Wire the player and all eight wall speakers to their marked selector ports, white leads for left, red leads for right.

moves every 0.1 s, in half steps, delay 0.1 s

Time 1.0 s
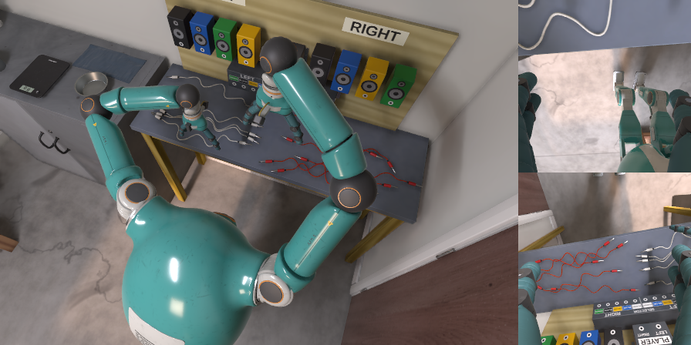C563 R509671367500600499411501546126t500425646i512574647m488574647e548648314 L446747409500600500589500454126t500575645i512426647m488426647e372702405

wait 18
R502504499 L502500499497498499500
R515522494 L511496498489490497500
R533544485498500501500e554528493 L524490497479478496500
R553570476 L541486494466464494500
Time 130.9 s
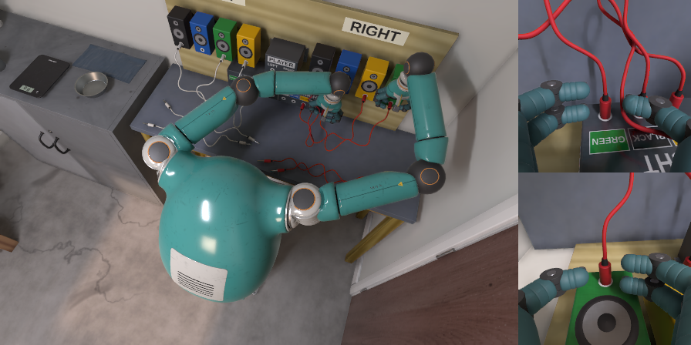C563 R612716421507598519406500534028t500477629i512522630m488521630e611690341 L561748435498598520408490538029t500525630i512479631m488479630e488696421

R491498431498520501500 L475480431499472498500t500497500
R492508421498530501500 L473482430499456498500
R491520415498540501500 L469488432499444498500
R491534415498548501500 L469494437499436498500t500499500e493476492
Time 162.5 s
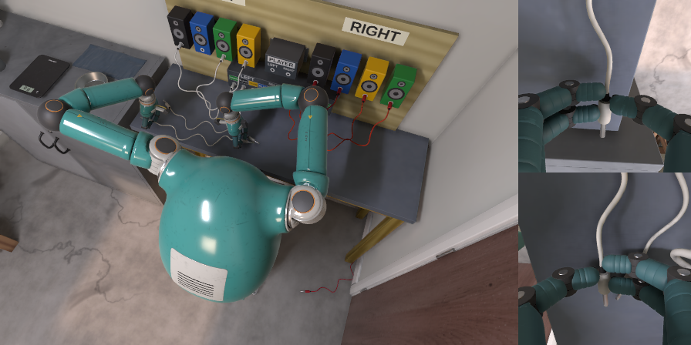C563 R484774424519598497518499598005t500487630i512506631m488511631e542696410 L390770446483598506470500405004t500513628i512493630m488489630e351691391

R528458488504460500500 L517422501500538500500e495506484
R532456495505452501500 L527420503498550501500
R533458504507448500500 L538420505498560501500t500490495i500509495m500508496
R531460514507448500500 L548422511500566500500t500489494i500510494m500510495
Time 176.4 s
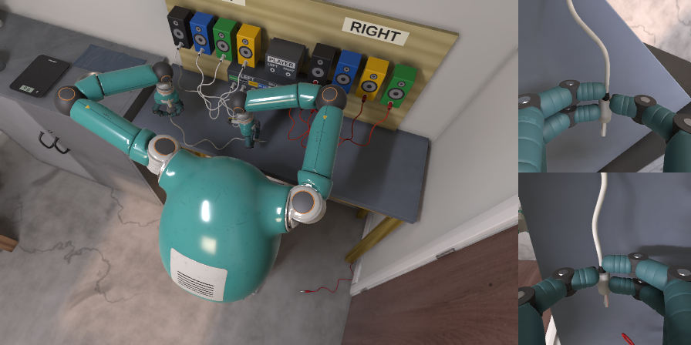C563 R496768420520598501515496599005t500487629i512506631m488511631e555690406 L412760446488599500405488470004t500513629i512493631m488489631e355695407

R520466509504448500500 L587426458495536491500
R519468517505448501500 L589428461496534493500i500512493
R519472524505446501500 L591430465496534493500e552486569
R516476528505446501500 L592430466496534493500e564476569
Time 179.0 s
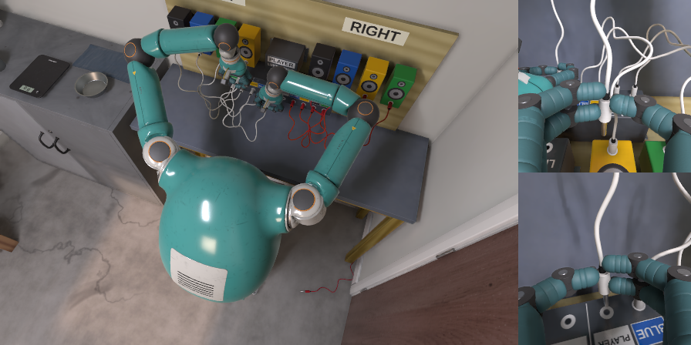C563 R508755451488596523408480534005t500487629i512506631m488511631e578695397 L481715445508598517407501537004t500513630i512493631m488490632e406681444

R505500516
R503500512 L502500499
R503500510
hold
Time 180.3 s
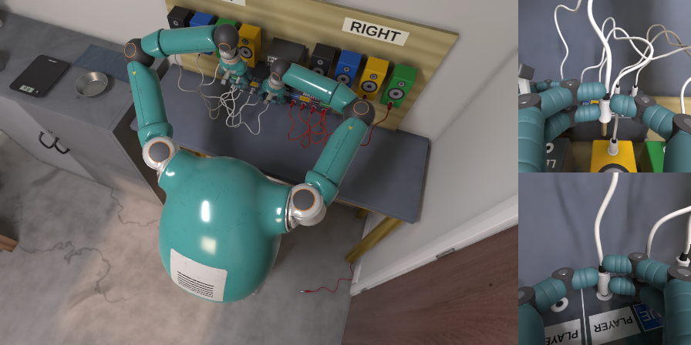C563 R511755460488596523409480535005t500487630i512506631m488510631e576697399 L481715445508598517407501537004t500513630i512493631m488490632e406681444

Rt500515491i500488493m500488493
L500502504
R505502513i500488493
R504502507
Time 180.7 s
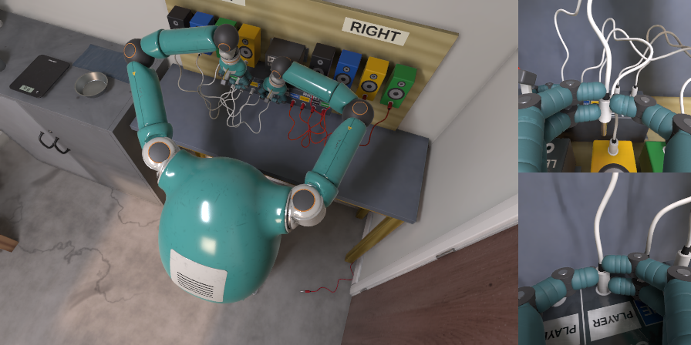C563 R511755461488597523409480535005t500486630i512506631m488510631e576697399 L481715444508598517407501537004t500513630i512493631m488490632e406681444

R502502503
R502502503
hold
R502502503
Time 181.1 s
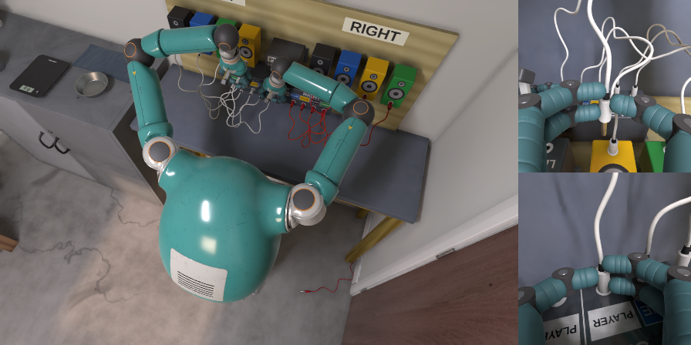C563 R511755461488596523409480536004t500487630i512506631m488510631e576697399 L481715445508598517407501537004t500513630i512493631m488490632e406681444

hold
Rm500488493
R501502502t500509494i500494495m500493495
Rt500500498i500506499m500503498
Rt500492500i500513500m500510500
R501500502t500491500i500514500m500511500e499492498
R501496497t500490501i500512501
R501488495t500496500i500506500
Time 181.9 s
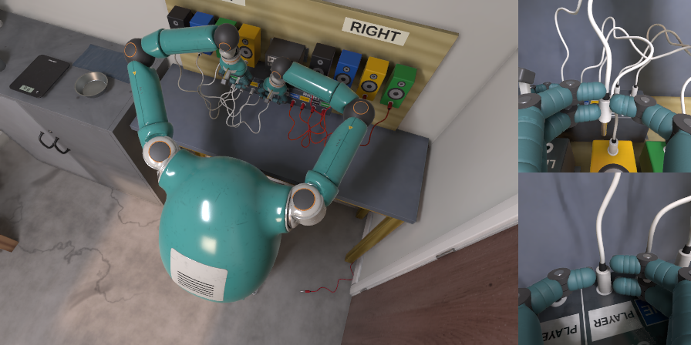C563 R512755461488596523409480536018t500481629i512515630m488517630e576697399 L481715445508598517407501537004t500513630i512493631m488490632e406682444

R502480487m500501500
R501472478t500501500
R506464464 L503500501
R511458447497500499500 L506500499
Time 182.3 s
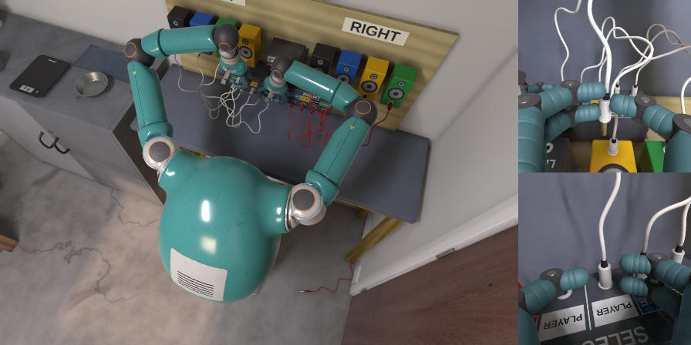C563 R512751458488596524409480536027t500477629i512521630m488521630e578694397 L481715445508598517407501537004t500513630i512493631m488490632e406682444

R518456429492498498500 L517502497
R525458413487498498500 L530504499
R537464401485498498500e544472448 L547508500
R546468394482496497500e549476441 L562510498
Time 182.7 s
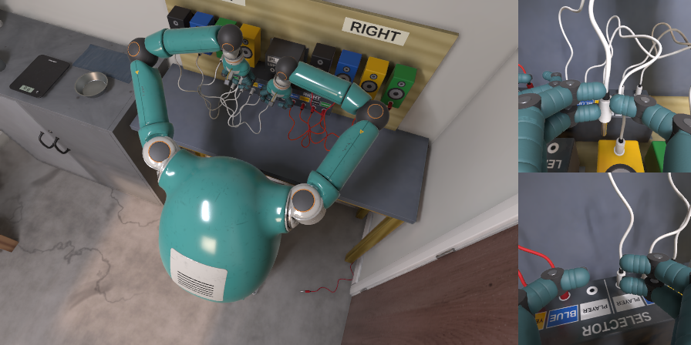C563 R515742443488598519408482536026t500478629i512521630m488521630e584689390 L485715445508598517407501537004t500513630i512493631m488490632e410681445

R554480391480496498500e553488436 L571512502
R560490393480496498500e552494432 L571512507
R566504396477498497500e554502426 L558512512
R570512398477498497500e551506421 L543508514
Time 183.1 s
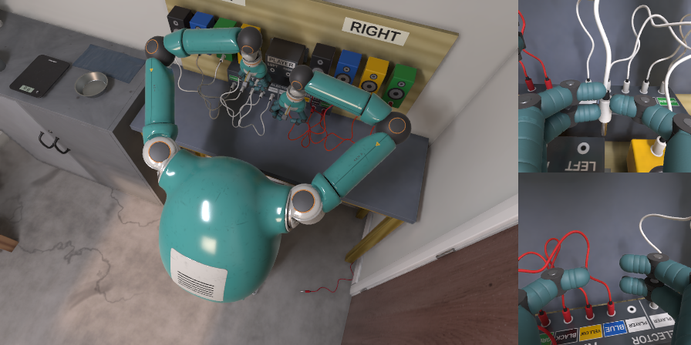C563 R527737419490599506407488535026t500478629i512521630m488521630e596685376 L499718445507598517407501537004t500513630i512493631m488490632e424681447

R575520402477498497500 L526506512502500499500
R577526406476498498500 L514502508
R577534417478498499500
R572536429483500499500 L501502502
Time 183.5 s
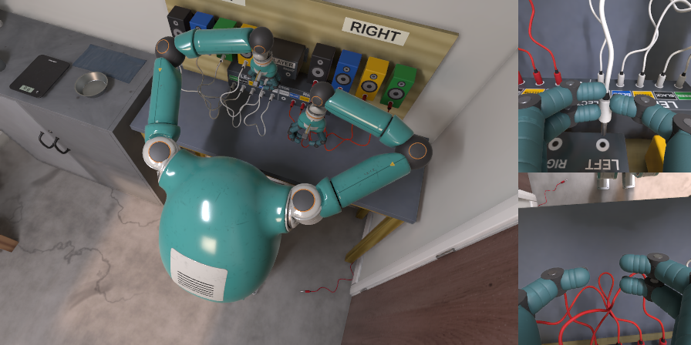C563 R542740397491599490407495535026t500478629i512521630m488521630e606688357 L506719448507598517407501537004t500513630i512493631m488490632e430682447

R562534440489500497500
R551530449493500497500 L500500500
R535522456496500498500
R521516464
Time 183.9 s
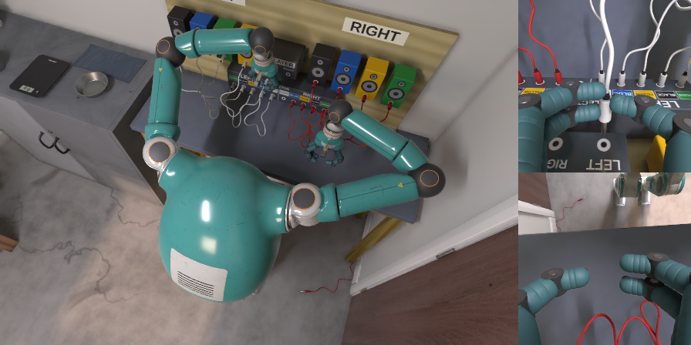C563 R556748383492598481407499535026t500478629i512521630m488521630e612693339 L506719448508598517407501537004t500513630i512493631m488490632e430682447

R509510476
R503506486
R501502495
R502500499
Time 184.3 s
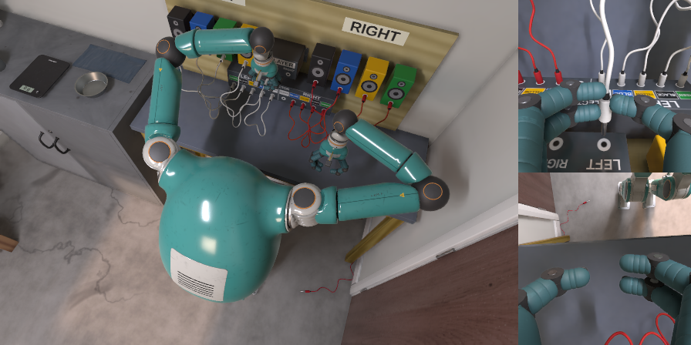C563 R559750377492598481406500535026t500478629i512521630m488521630e612693331 L506719448508598517407501537004t500513630i512493631m488490632e430682447

hold
hold
L501500506498498501500
L505500513497498502500
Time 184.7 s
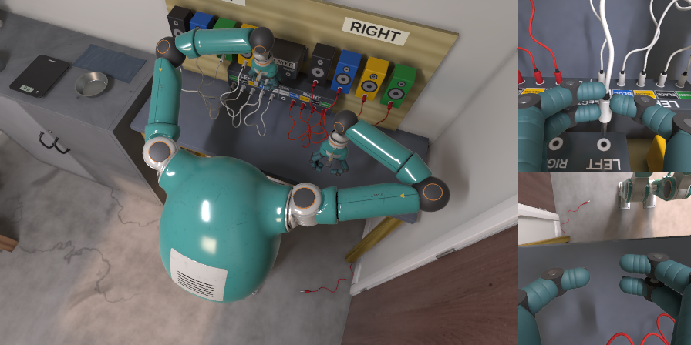C563 R559750377492598480406500535026t500478629i512521630m488521630e612693331 L506719448508598517407501537004t500513630i512493631m488490632e430682447

L508500521495498503500
L509500523497498502500
L508500521498498501500
L505500516
